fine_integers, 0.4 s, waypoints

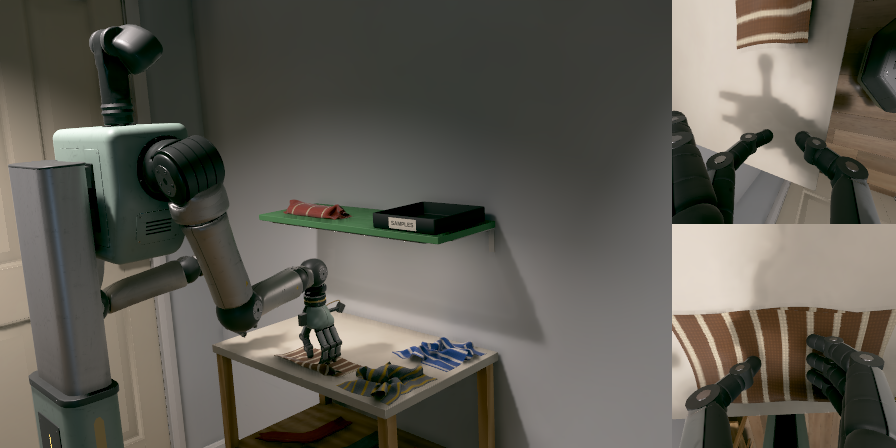R 529 -34 19, 1 2 -100, 1 -100 -2, 52, tips 0 -36 145, 23 34 146, 0 34 146, -23 33 146. L 467 200 68, 37 -5 -93, -93 -1 -37, 25, tips 0 22 145, 23 -103 129, 0 -20 147, -23 -103 129. Base. Camera -614 -1416 701, 66 73 -18, 74 -67 -6
52918,-3357,1878,-31262,-209,-207,5159,0,-3571,14490,2303,3383,14636,0,3358,14630,-2303,3347,14601,46663,20025,6799,-20382,20336,-4491,2461,0,2203,14516,2303,-10269,12915,0,-2027,14659,-2303,-10262,12917,0,0,0

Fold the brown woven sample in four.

52860,-3401,1581,-31284,-203,-203,3844,0,-2792,14496,2303,2594,14642,0,2710,14625,-2303,2756,14693,46686,20015,6799,-20380,20337,-4482,2424,0,2182,14517,2303,-10281,12918,0,-1992,14648,-2303,-10309,12866,0,-1,2
